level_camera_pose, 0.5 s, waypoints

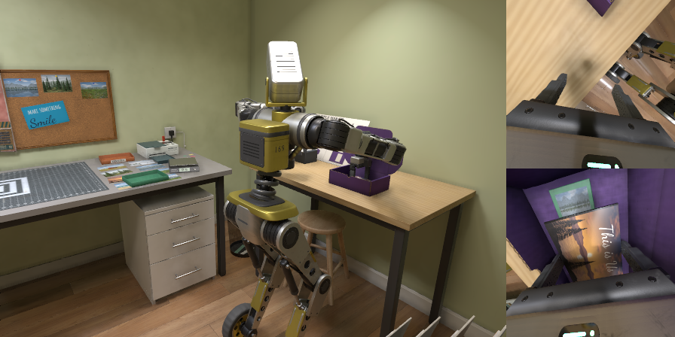R 517 497 1474, 0 100 0, 80 0 60, 103. L 254 389 1602, 11 98 -13, -44 -7 -90, 84. Base. Camera 531, 0 29 96, 100 -1 0
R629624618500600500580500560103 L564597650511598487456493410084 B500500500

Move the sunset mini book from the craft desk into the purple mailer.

R629622618501600500580500560110 L577592653516597482443494418076
